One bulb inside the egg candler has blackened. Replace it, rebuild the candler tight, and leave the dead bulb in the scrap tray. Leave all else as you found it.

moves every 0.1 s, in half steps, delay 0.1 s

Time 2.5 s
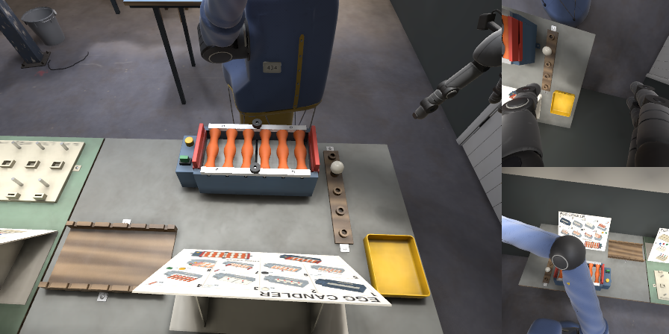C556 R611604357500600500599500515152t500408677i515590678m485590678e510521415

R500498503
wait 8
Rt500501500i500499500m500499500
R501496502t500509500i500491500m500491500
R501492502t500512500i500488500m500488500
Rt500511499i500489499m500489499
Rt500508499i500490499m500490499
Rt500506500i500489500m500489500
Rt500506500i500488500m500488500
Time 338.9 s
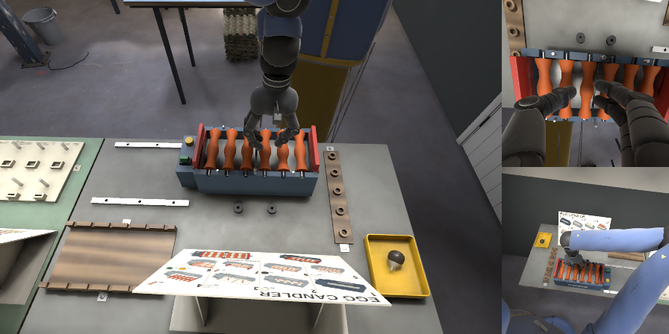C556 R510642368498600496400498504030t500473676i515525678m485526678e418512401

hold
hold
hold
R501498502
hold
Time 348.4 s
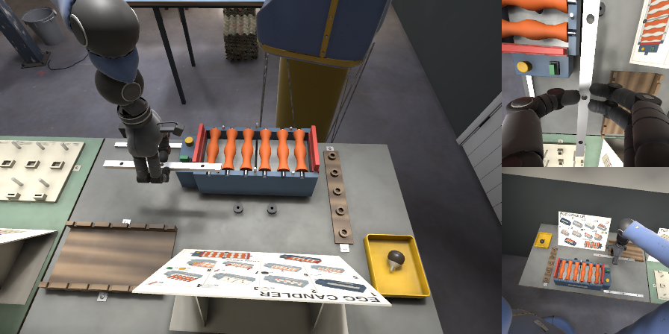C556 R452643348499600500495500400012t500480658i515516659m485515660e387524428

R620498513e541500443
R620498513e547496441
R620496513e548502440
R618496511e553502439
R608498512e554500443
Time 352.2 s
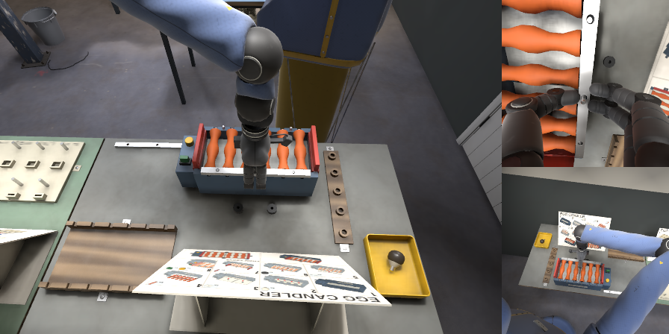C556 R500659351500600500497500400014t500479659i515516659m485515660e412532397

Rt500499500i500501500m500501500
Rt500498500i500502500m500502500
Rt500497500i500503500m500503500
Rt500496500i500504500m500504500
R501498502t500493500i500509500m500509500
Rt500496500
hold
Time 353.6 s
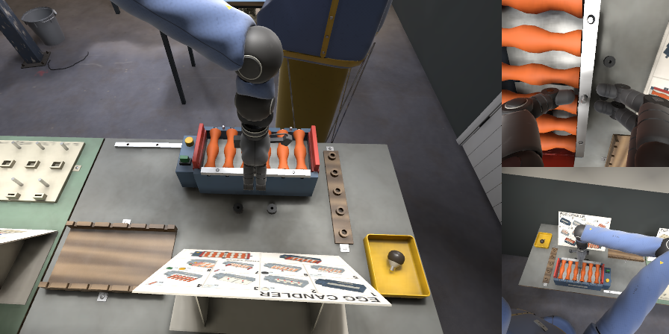C556 R500657351500600501497501400032t500472659i515526660m485526660e412530398

R498416504500468500500e497442527
R476430518500444500500e477452541
R449456533500424500500e456466556
R428478542503416500500e441478567
R417490548503418500500e438488572
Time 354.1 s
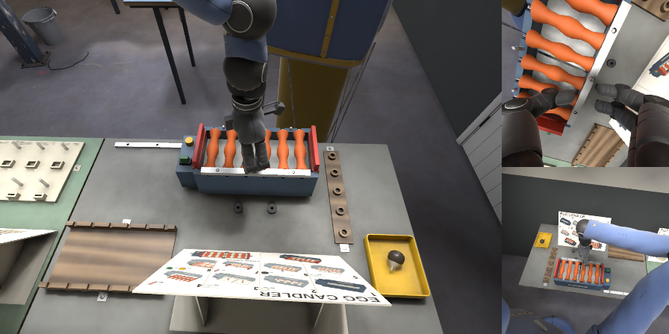C556 R490640357500600500552500414032t500472659i515526660m485526660e404518411

R416498549503420500500e435494578
R418496549500420500500e439498579
R420498548500420500500e442498582
R420496548501422502500
R420498548501426502500
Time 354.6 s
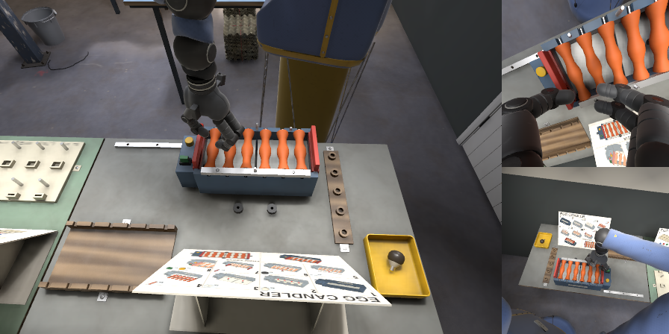C556 R469640370501600500594499467032t500472659i515526660m485526660e387516434

R420498545501426502500
R423500545501424502500e454512582
R423502545501424502500e458510583
R426506543501426502500e458516583
R430514542500428500500e465524578
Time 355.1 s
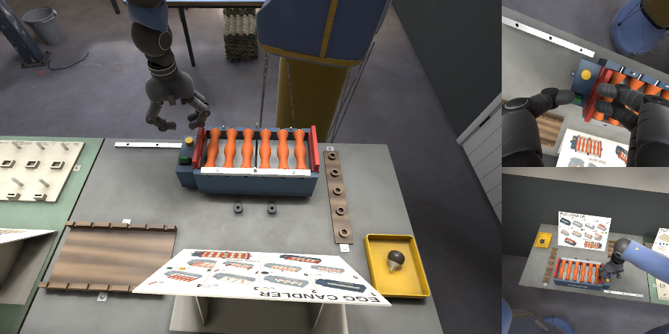C556 R444642384501600501590499544032t500472659i515526660m485526660e374520458

R431524539500428500500
R432534538500428503500
R435540535500428503500
R436544536501428502500e476538558
R435546535500426500500e479538561
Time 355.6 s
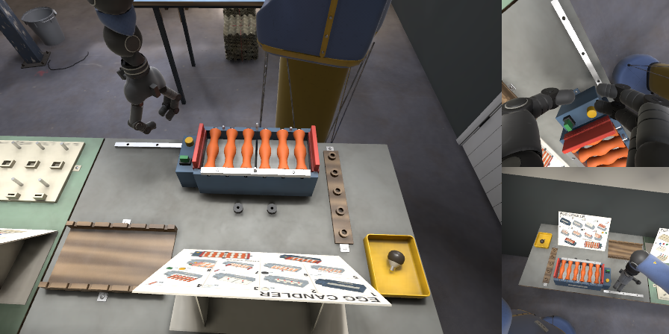C556 R424652394500600501540499592032t500472659i515526660m485526660e366529476

R445554531498436501500e482540550
R464570523498456501500e487542525
R481574511498476501500e488550508
R494564502498490501500e487560503
R501550502e490552501
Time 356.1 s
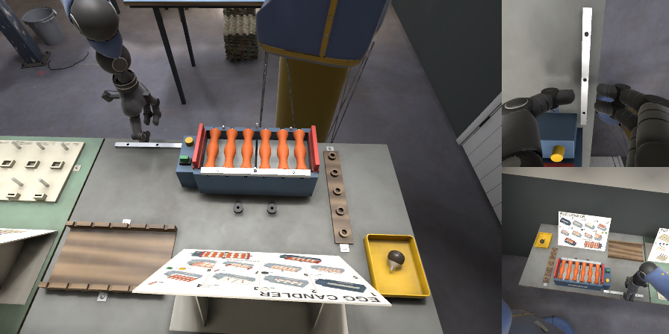C556 R415669399501600501505499600032t500472659i515526660m485526660e363542482

R503534503e493538504
R503518503e494528508
R504506502e494524511
Re495518510
R503498500
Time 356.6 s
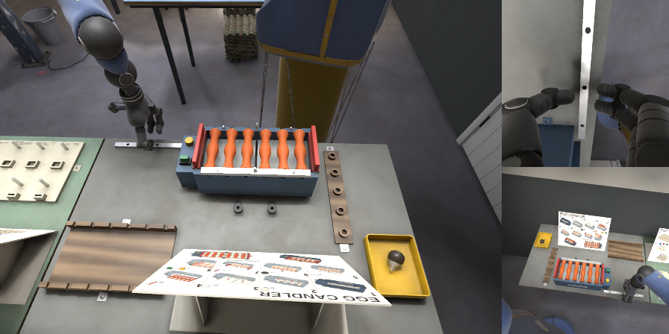C556 R415676399500600501505499600032t500472659i515526660m485526660e362548482

hold
hold
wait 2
R503514500
R504532499500498500500
R504538499
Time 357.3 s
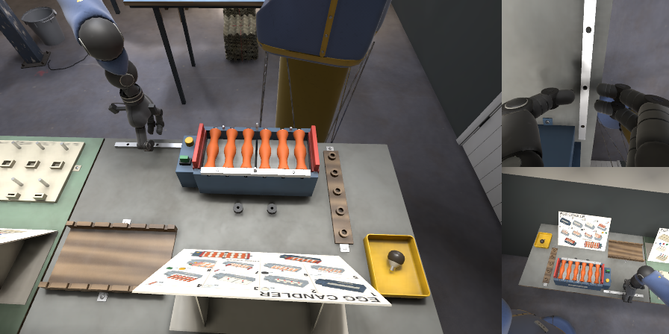C556 R415680399500600501504499600032t500472659i515526660m485526660e362550480

R503536500e496530501
R501528502e495534507
R503518503e495528510
R504506502
hold
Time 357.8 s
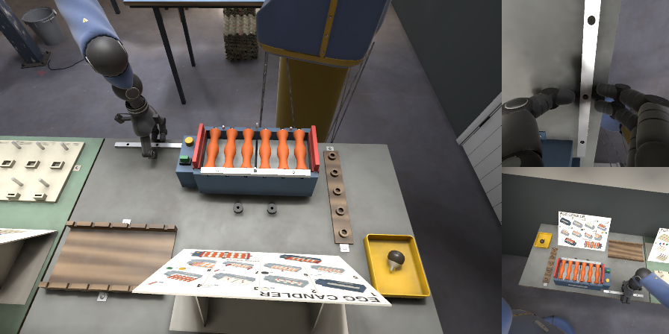C556 R415687399500600501504499600032t500472658i515526660m485526660e361556479

hold
Rt500506500i500496500m500495500
hold
Ri500496500
Rt500503500i500496500m500495500
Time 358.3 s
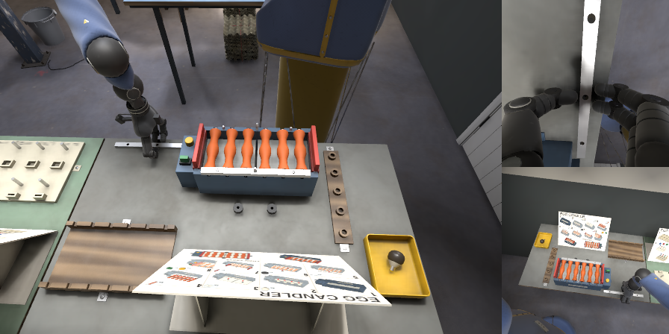C556 R415687399500600500504500600022t500478658i515522660m485521660e361556480

Ri500496500m500495500
Rt500502500i500496500m500495500
Rt500503500i500496500m500501500
Rt500499500i500496500m500501500
Rt500499500i500501500m500499500
Rt500503498i500498499m500495499
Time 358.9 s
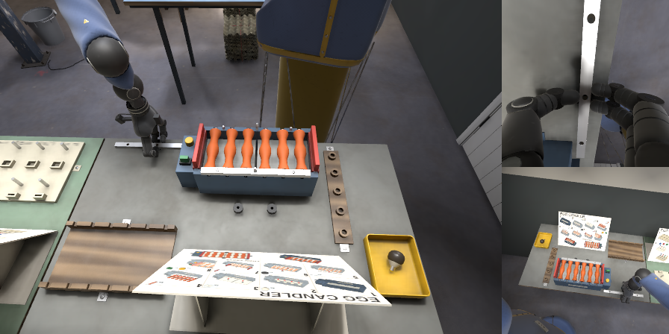C556 R415687399500600500504500600017t500479658i515518660m485518660e361556480

Rt500509496i500494497m500492497
Rt500512494i500491496m500491495
R503490500
R503478500i500491496m500490496
R501460502t500510495m500490496
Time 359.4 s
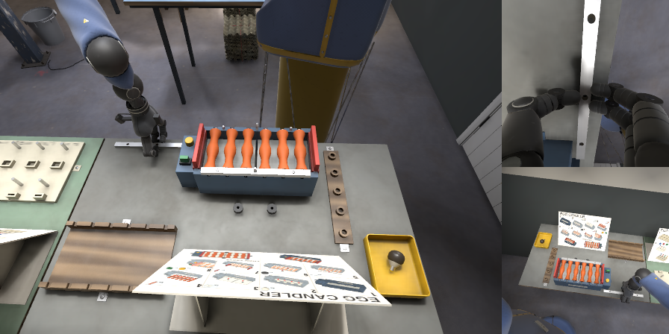C556 R415684399500600500504500600012t500482658i515517659m485516660e361556480

R501442502
R503420500
R504400502e501464523
R503386500e501460526
R501380502e504458523
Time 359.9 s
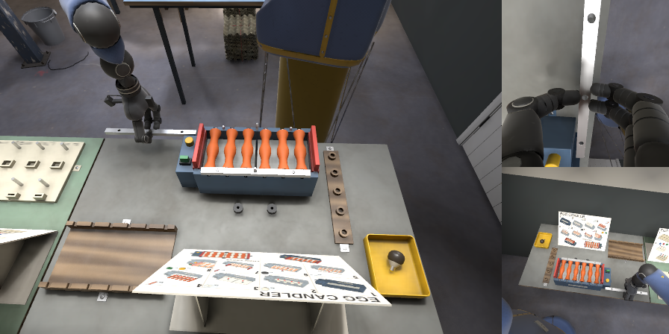C556 R415663399500600500504500600012t500481658i515517659m485516660e361548487

R518390500e505458509
R548408498e510460481
R580438494e518442453
R606470491e531414426
R620490492e536422410
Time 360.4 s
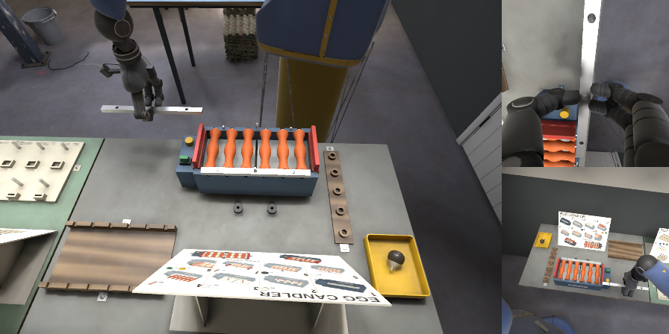C556 R434643397500600500504500600012t500481658i515517659m485516660e366531478

R622496495e536448408
R621498496e537470405
R620498495e541478401
R621498493e550478396
R624498493e554482395
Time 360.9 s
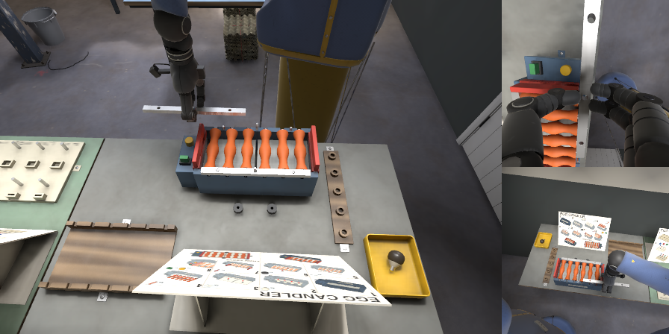C556 R463643395499600500504500600012t500481658i515517659m485516660e379519448

R624498493e564482394
R623498492e571484396
R615498496e572490403
R605498496499502498500e569494414
R584508496e559504431
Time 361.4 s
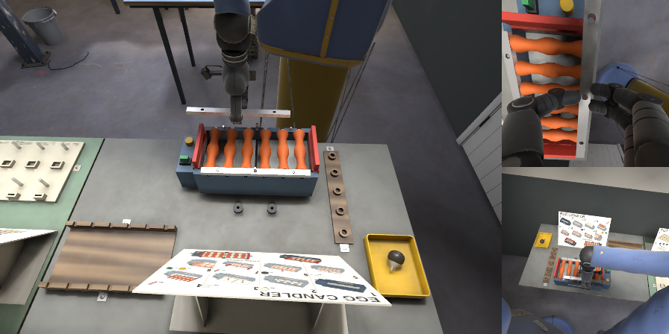C556 R494643393499600500504500600012t500481658i515517659m485516660e400512418

R558524497
R533530498
R514526501
R505518503
R504506502
